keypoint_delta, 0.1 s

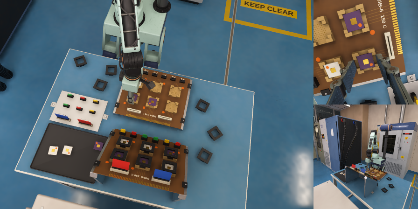R -33 1009 482, 0 100 -1, -23 -1 -97, 49. Base. Camera 1918, 7 91 40, 100 -7 0

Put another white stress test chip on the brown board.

R500498500 B500500500
